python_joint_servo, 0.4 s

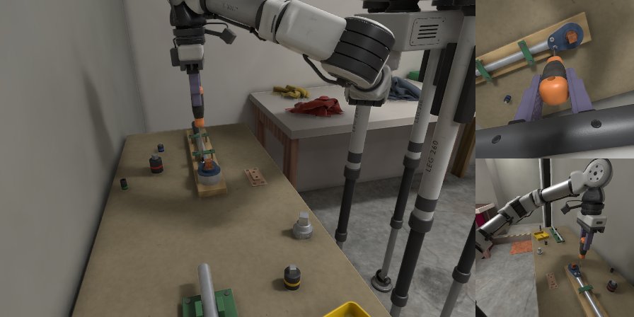R joints -52 108 70 100 67 106 138, 698 -13 216, -1 0 -100, 21 98 0, 29. Torso joints 584. Camera 799 677 392, -24 -87 -44, -96 29 -4
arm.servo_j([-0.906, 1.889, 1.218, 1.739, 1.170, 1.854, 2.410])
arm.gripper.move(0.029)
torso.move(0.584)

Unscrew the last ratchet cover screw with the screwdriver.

arm.servo_j([-0.938, 1.966, 1.282, 1.741, 1.105, 1.765, 1.761])
arm.gripper.move(0.020)
